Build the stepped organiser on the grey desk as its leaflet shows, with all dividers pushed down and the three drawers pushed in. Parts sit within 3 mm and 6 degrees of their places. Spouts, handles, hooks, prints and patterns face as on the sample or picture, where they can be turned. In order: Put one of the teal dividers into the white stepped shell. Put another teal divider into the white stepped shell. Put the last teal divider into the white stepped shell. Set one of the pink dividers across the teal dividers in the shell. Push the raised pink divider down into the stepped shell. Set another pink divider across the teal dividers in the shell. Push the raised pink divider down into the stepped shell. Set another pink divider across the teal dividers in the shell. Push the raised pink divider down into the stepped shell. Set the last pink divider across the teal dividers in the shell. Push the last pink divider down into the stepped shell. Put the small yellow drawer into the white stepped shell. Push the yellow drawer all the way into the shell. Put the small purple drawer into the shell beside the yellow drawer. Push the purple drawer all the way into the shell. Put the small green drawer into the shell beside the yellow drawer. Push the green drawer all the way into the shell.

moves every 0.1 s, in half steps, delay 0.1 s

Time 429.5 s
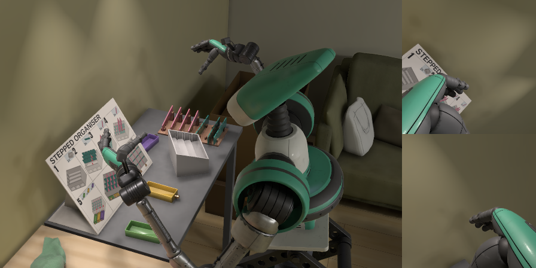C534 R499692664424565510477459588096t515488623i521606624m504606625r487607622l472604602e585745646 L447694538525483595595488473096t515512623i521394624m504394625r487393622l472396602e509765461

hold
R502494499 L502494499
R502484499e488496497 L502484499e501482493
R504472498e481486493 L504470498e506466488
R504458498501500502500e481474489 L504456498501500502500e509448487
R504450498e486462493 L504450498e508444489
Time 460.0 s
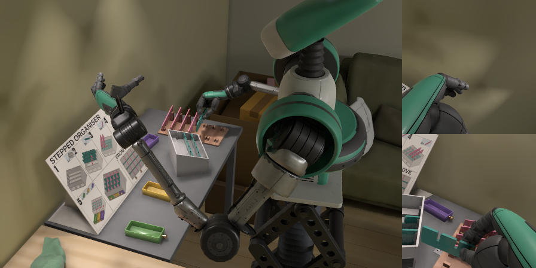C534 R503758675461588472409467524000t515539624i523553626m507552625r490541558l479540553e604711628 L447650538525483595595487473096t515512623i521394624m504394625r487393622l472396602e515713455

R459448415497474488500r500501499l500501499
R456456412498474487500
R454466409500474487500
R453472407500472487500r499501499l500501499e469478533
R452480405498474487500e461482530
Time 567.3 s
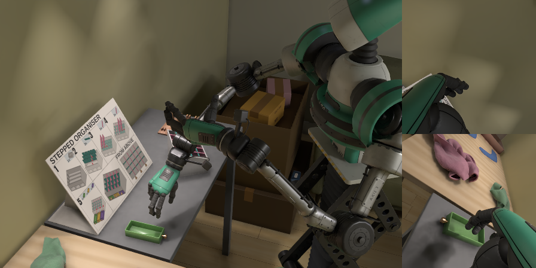C534 R471768541486599503453496412068t515505625i524588625m506588625r490540566l479539560e537694623 L496650505482483597598487516096t515512623i521394624m504394625r487393622l472396602e593713460

R483506428512468507500
R484508439511472508500
R493516461507482505500
R497522484502492504500
R499518498501498502500
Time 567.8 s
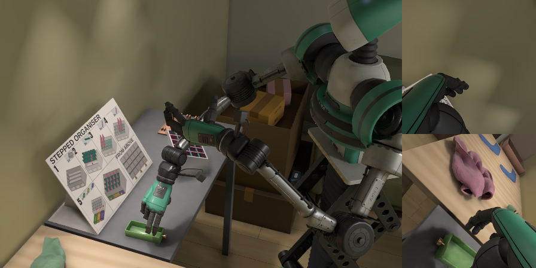C534 R468771528481598507471501404068t515505625i524588625m506588625r490540566l479539560e534694607 L496650505482483597598487516096t515512623i521394624m504394625r487393622l472396602e593713460

R499508503
hold
hold
hold
R499510498498500501500
R498520496
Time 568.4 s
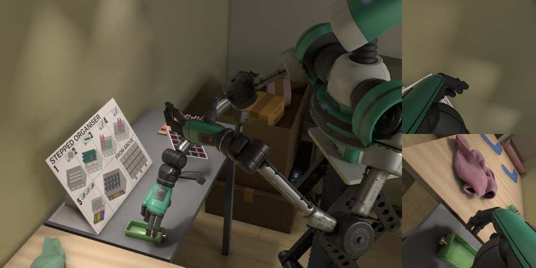C534 R467773528480598507471500404068t515505625i524588625m506588625r490540566l479539560e535695606 L496650505482483597598487516096t515512623i521394624m504394625r487393622l472396602e593713460

R498532496497500499500
R499534498
R502532499
R500524500
R501516502
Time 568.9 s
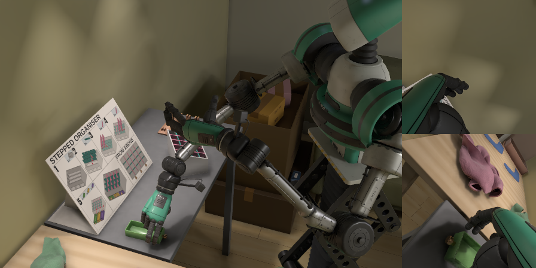C534 R467781528480598505471499404068t515505625i524588625m506588625r490540566l479539560e538698600 L496650505482483597598487516096t515512623i521394624m504394625r487393622l472396602e593713460

hold
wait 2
Rt500504500i499494500m500495500
hold
Rm500495500
Rt500504500i500495500m500495500
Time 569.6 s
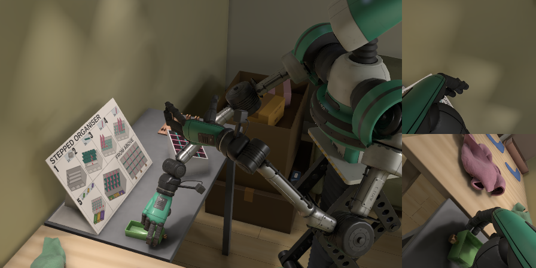C534 R467782528480598505471499404060t515508625i523583625m506584625r490540566l479539560e538699599 L496650505482483597598487516096t515512623i521394624m504394625r487393622l472396602e593713460

Rt500504500i500495500m500495500
Ri500495500m500495500
Rt500504500i500495500m500495500
Rt500504500i500495500m500495500
Rt500504500i500495500m500495500
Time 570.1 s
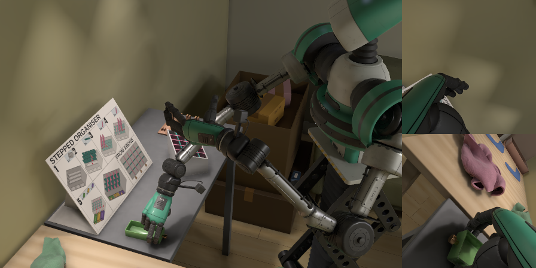C534 R467782528480598505471499404050t515513625i523577625m506578625r490540566l479539560e538699599 L496650505482483597598487516096t515512623i521394624m504394625r487393622l472396602e593713460

Ri500499500m500499500
Rt501513498i500496499m500496498r500500498l500500498
Rt502522496i499492498m500492497r500500497
R503492501t502524495i499489498m500490497l501500497
R508482503500498500500t501524495i499487498m499487497r500500497
R524470517499492498500i499486498r500500497l501500498
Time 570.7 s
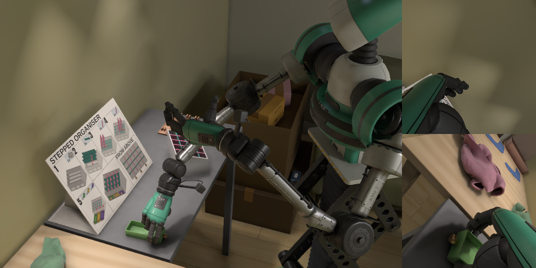C534 R468781528480598505471499404045t515516624i524576625m507576625r490540563l479539557e538699600 L496650505482483597598487516096t515512623i521394624m504394625r487393622l472396602e593713460

R551468542500482496500t501523496l500500498e494486594
R571470566499476494500r500500497l500500498e502484616
R578476580498474492500
R580482588500472491500i499488498r500501497l500501498
R578486589500472491500
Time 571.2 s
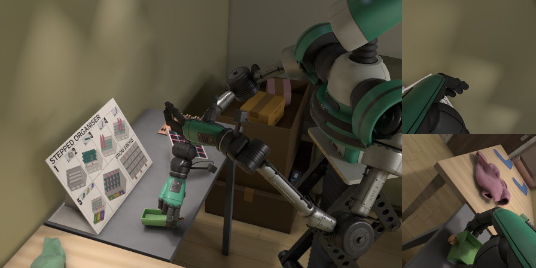C534 R482774541483599502487499401045t515515624i524575625m506575625r490540560l479539554e538696622 L496650505482483597598487516096t515512623i521394624m504394625r487393622l472396602e593713460

R578490589500472491500
R575492593500472491500m500489497r500501498l500501498
R574494595503472492500
R573496596503472492500
R572498594503472492500r499501499l500501499e538468566
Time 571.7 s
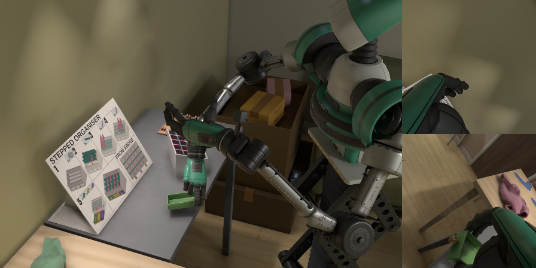C534 R501772563489599500511501401045t515515624i524575625m506575625r490542557l478541551e547692645 L496650505482483597598487516096t515512623i521394624m504394625r487393622l472396602e593713460

R570500595502472490500
R570500595503472492500
R569500598501476493500
R569500598502482495500
R568500601
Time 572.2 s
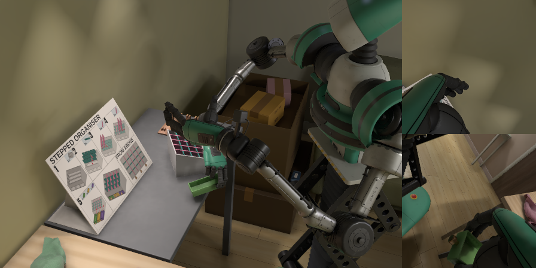C534 R521772590495600499534501406045t515515624i524575625m506575625r490542556l478542551e561681663 L496650505482483597598487516096t515512623i521394624m504394625r487393622l472396602e592713460

R565502600501496497500
R564502600
R562504601
R558504603
R548506606
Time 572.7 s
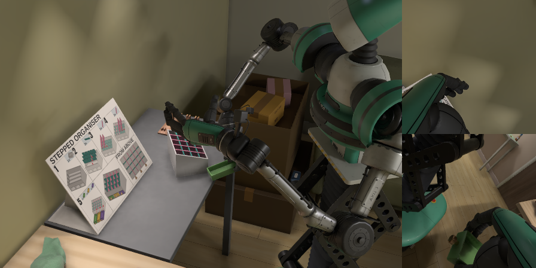C534 R535772612496600499536501407045t515515624i524575625m506575625r490542556l478542551e572670672 L496650505482483597598487516096t515512623i521394624m504394625r487393622l472396602e593713460

R537508606
R513508587
R482508551
R464506517
R462506500
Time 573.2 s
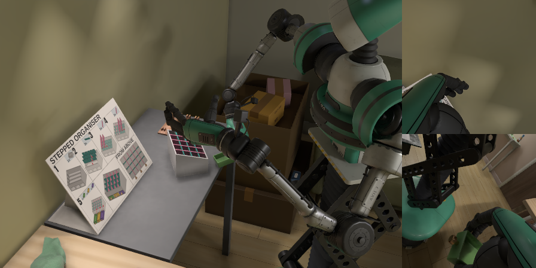C534 R539774632496600499536500407045t515515624i524575625m506575625r490542556l478542551e578662675 L496650505482483597598487516096t515512623i521394624m504394625r487393622l472396602e593713460

R475502494
R489500496
hold
R500500500501500502500
hold
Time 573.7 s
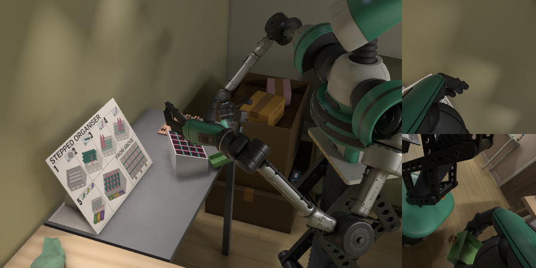C534 R535775631496600499536501407045t515515624i524575625m506575625r490542556l478542551e576665674 L496650505482483597598487516096t515512623i521394624m504394625r487393622l472396602e592713460

hold
R496500495499500498500
R490502494
R487504491499500498500
R488504493501500497500
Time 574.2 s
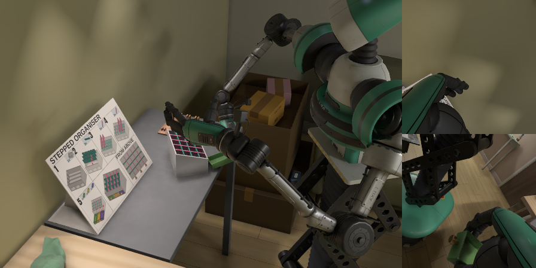C534 R533775630496600499536500407045t515515624i524575625m506575625r490542556l478542551e575666674 L496650505482483597598487516096t515512623i521394624m504394625r487393622l472396602e593713460

R489502492
R491500495499500498500
R494498501
R495496504
R498494505
